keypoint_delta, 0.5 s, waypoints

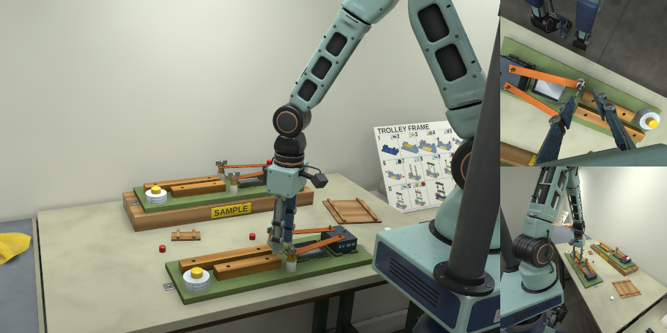R 97 538 988, -1 100 0, -43 0 -90, 44. Base. Camera 627, 1 35 94, 100 -4 0

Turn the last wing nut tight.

R521500489501500500501500500 B500500500
